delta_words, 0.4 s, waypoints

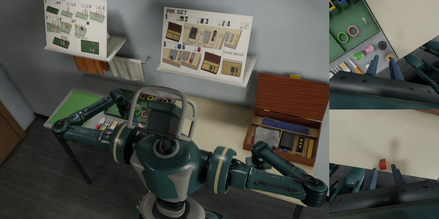R 233 1439 795, 0 100 0, 100 0 0, 40. L -354 1331 1114, 25 97 4, 37 -5 -93, 31. Base. Camera 1512, -11 75 65, 99 15 0

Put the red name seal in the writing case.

R left 1 down 8 near 1 tipaway 0 B500500500
